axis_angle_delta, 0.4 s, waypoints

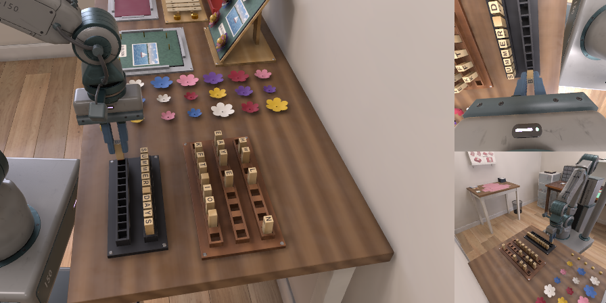R 298 104 71, 0 -1 -100, -98 -19 0, 13. Camera 495 -490 611, 1 73 -68, 100 1 3

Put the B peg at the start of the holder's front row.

position: 0.0 0.0 -0.8; rotation: 0.43 -0.88 -0.20 0.2; gripper: 0.0
